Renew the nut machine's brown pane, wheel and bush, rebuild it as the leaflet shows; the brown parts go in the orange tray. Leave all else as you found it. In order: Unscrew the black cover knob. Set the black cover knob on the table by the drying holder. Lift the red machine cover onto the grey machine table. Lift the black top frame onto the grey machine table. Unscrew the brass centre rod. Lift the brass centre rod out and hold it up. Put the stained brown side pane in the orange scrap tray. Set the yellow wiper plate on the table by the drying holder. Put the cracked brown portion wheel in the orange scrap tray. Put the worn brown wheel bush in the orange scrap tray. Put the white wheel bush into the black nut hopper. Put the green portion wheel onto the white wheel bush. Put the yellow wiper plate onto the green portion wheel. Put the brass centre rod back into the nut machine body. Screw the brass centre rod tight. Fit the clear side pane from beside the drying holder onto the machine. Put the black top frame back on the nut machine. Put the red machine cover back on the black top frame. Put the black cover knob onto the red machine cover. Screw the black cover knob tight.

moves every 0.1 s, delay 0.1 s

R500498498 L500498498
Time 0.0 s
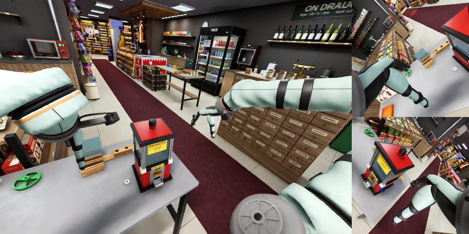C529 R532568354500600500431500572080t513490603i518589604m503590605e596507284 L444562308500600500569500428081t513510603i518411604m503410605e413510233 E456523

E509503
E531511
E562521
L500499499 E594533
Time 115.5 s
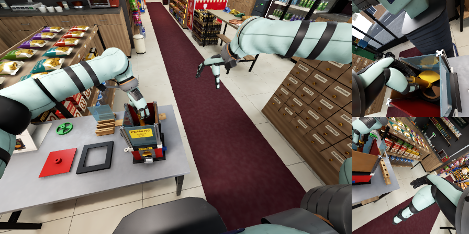C549 R531569359500600500434500575080t513490603i518589604m503590605e605520297 L464595337487599507416485552013t512476604i519449606m503450605e407548291 E488545

L498499500501444499500
L498499500501444499500i499510497
L498498500501444499500e487473489
L498499500500445499500
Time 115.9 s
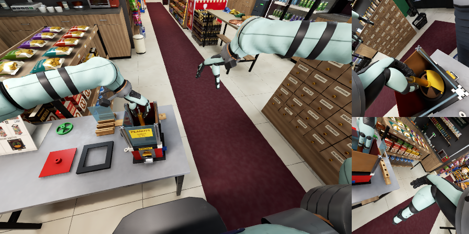C549 R531569359500600500434500575080t513490603i518589604m503590605e605520297 L464595337486599495406485470013t512475604i519449606m503450605e395543284 E488545

L497499500500445500500
L497499499500444500500
L497499499501444500500
L497499498501444500500
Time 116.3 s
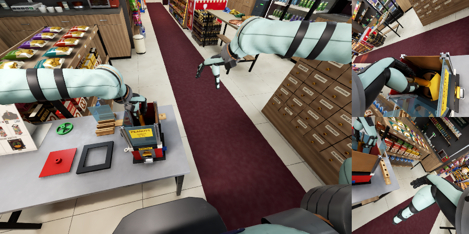C549 R531569359500600500434500575080t513490603i518589604m503590605e605520298 L464595337494599486460485410013t512475604i519449606m503450605e396530283 E488545

L497498498501444501500
L497499498500444501500t503487496i498511495
L498499498500444501500
L498498497500445501500
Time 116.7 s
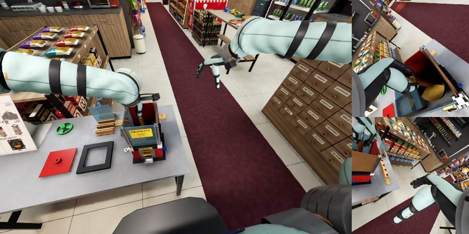C549 R531569359500600500434500575080t513490603i518589604m503590605e605520297 L464595337507599487543485411013t513475604i519449606m503451605e410520288 E488545

L498498497500449501500
L498498498500468501500
hold
hold
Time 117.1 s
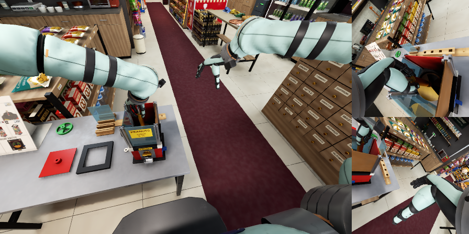C549 R531570359500600500434500575080t513490603i518589604m503590605e605520297 L463595337513599494590486459013t513475604i518449605m503451605e425513290 E488545

L498498498500500500500
hold
Lt501489497i499508498m501501500
L499498498500501500500t500496499i500503499m500501500
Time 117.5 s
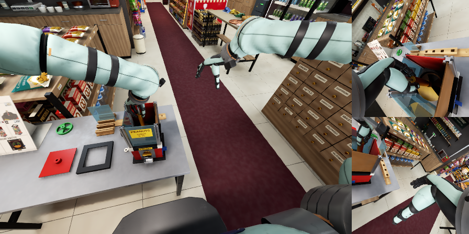C549 R531569359500600500434500575080t513490603i518589604m503590605e605520297 L463595337513599494591486461013t513475604i518449605m503451605e426513290 E488545

L499498498500503500500t500501500i500499500m500499500
L499499499501506500500t500501500
L499499499501511500500t500502500i500499500m500498500
L499499499500528500500t500502500i500498500m500497500
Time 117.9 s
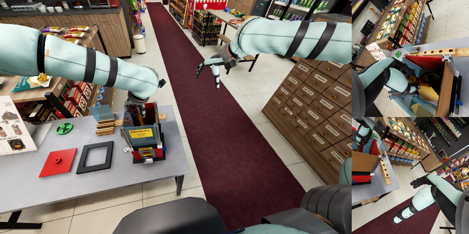C549 R531569359500600500434500575080t513490603i518589604m503590605e605520297 L464595337512599494588486454016t514477605i518447605m503450605e426513290 E488545

L500499500499546499500t500504500i500495500m500493500
L500498500500553499500t499503500i499495500m500493500
L500499499500554499500t499501500
L501499499500555499500
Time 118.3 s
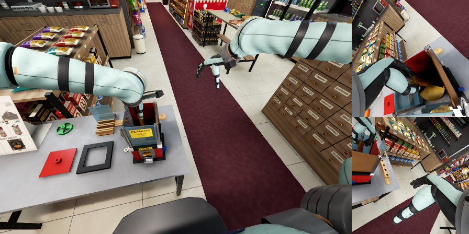C549 R531569359500600500434500575080t513490603i518589604m503590605e605520298 L464595337505599486539485409025t513481605i518442605m503443605e412519288 E488545

L501498499501555499500
L501498498501555499500
L501499498500554499500
L500499499500554499500
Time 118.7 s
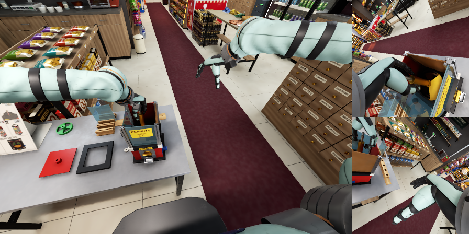C549 R531569359500600500434500575080t513490603i518589604m503590605e605520298 L464595337493599487459485410026t513480605i517441605m503442605e397529283 E488545

L500499499500555499500
L501499498500555499500
L501499498499555499500
L501499497499554499500
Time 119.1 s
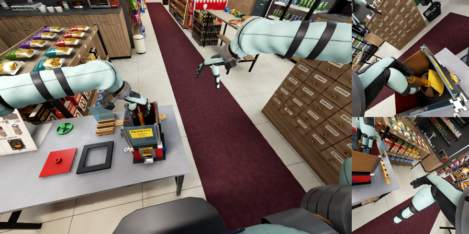C549 R531569359500600500434500575080t513490603i518589604m503590605e605520298 L464595337486599496406485471026t513480605i517441605m503442605e395540283 E488545

L501498497500554499500
L500498497500555500500
L499499497500555501500
L499499497500555501500
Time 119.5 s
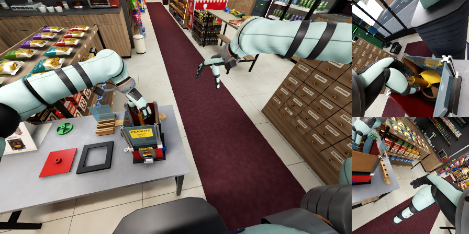C549 R531569359500600500434500575080t513490603i518589604m503590605e605520297 L464595337488599507415486551026t513480605i517441605m503442605e405548290 E488545

L499498498500551501500
L499498499500531501500
L500498498500511501500
L499499498
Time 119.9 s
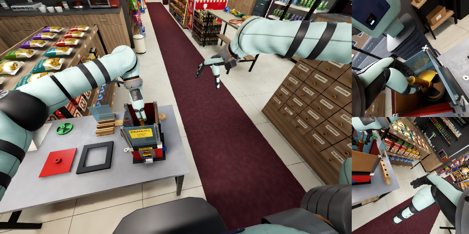C549 R531569359500600500434500575080t513490603i518589604m503590605e605520297 L464595337495599512458486590026t513480605i517441605m503442605e416548295 E488545

hold
Lt500496500i500503500m500502500
Lt500493500i500505500m500505500
Li500505500
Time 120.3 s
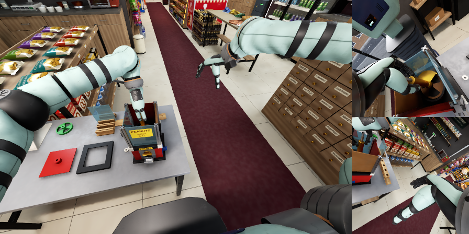C549 R531569359500600500434500575080t513490603i518589604m503590605e605520297 L464595337494599512458486590023t513478605i517443605m503443605e418548295 E488545

Lt500495500i500506500m500505500
Lt500500499i500506500m500505500
Li500501499m500505500
Li500500499m500505500
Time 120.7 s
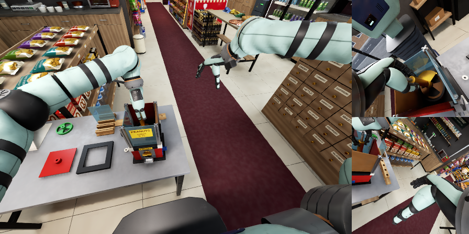C549 R531569359500600500434500575080t513490603i518589604m503590605e605520297 L464595337494599512458486590016t513477605i518447606m503449605e417548295 E488545

Lt500494499i500505499m500500499
Lt501488498i500508499m501501499
Lt501487497i500509498
L499499498500496500500t501489497
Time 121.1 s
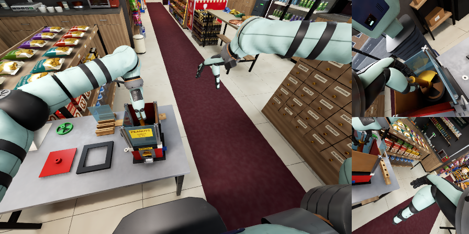C549 R531569359500600500434500575080t513490603i518589604m503590605e605520297 L464595337494599512458486590014t513475605i518448606m503449605e417548295 E488545

L500499498500475500500m500503498e486499495
L500499499501454500500
L499499500501445500500t502488497
L499498500500443500500t502487496i499508497m500503499
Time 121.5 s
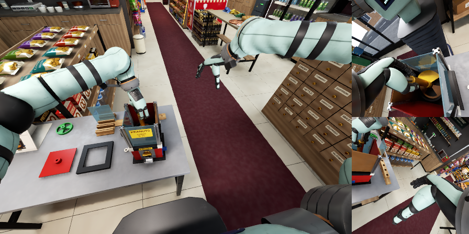C549 R531569359500600500434500575080t513490603i518589604m503590605e605520297 L464595337488599509422485561014t512475604i519449606m503449605e411547293 E488545

L499499500500443499500t503486496i499509497m500504499
L499499501501443499500t504486496i499510497e473486483
L498499501501443500500
L498499500500444499500i498511496
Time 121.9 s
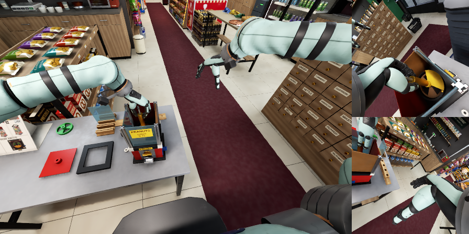C549 R531570359500600500434500575080t513490603i518589604m503590605e605521298 L464596337485599497403484479013t512474604i519448606m503449605e398544286 E488545

L498499500500444499500
L498499500501443500500
L497499499501443500500
L497499499501443500500
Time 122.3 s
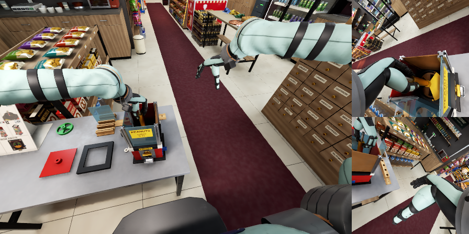C549 R531570359500600500434500575080t513490603i518589604m503590605e605521298 L464596338493599487453485413013t513475604i517448606m503450605e395532283 E488545

L497499499500443500500
L497499498500443501500
L497499498500443501500
L497499498500444501500
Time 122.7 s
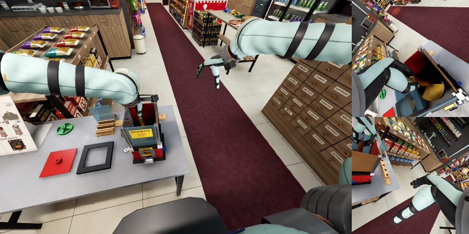C549 R531570359500600500434500575080t513490603i518589604m503590605e605521298 L464596338506599486537485408013t514475604i517448606m503450605e407521287 E488545

L497498497500444501500
L498498497500447501500
L498498497501467501500
Lt500486496
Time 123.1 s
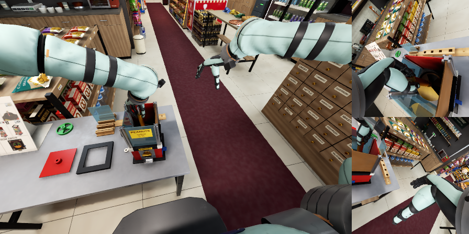C549 R530570359500600500434500575080t513490603i518589604m503590605e605521298 L463596337513599494591485462013t514475605i517448606m503451605e425513290 E488545

L498499498500499500500
hold
L499498498500500500500
hold
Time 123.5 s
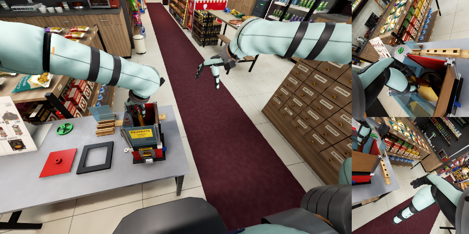C549 R530570359500600500434500575080t513490603i518589604m503590605e605521298 L463596337513599495593486466013t514475605i517449606m503451605e428513291 E488545

hold
hold
L499499498500502500500t500487496i500509497m500502499
L499499498500504500500t500495499i500504499m500501500
L499499498500506500500t500501500i500499500m500499500
